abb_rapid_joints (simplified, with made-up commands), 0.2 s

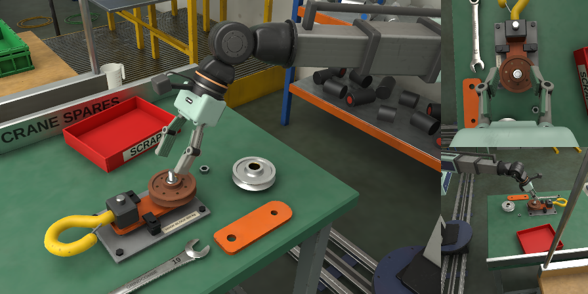R joints 28 96 112 112 17 -66 149, 777 -324 121, 56 0 -83, -1 -100 0, 54. Torso joints 603. Base. Camera 1075 203 581, -49 -64 -59, -79 61 0
MoveAbsJ [28.4,95.6,112.2,112.2,16.9,-65.7,149.2], v10, fine, tool0;
g_MoveTo 53.6;
Set_torso [603.2];
Set_base [0.0,0.0,0.0];

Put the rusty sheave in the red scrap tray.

MoveAbsJ [28.6,93.1,113.5,113.5,17.2,-63.2,148.1], v150, fine, tool0;
Set_base [0.0,-0.2,0.0];
